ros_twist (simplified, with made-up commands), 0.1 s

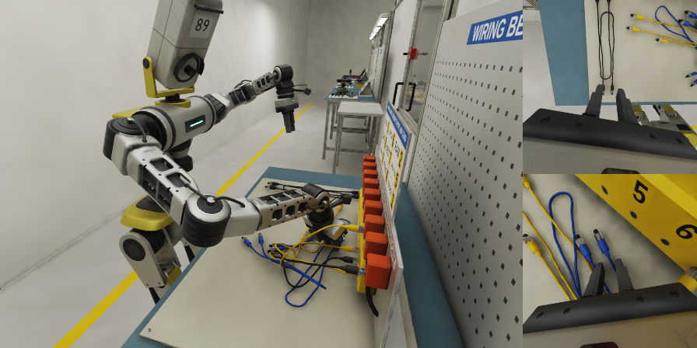R 544 -26 17, 27 39 -88, 82 -57 0, 21. L 331 340 261, 19 -4 -98, -21 -98 0, 24. Base. Camera 553 -764 530, -27 88 -38, 95 30 0

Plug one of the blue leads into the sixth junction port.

right_twist: {linear: {x: 0.042, y: 0.068, z: -0.001}, angular: {x: 0.18, y: -0.10, z: 0.00}}
right_gripper: {position: 0.023}
left_twist: {linear: {x: 0.000, y: 0.000, z: 0.000}, angular: {x: 0.00, y: 0.00, z: 0.00}}
left_gripper: {position: 0.024}
cmd_vel: {linear: {x: 0.000, y: 0.000}, angular: {z: 0.00}}
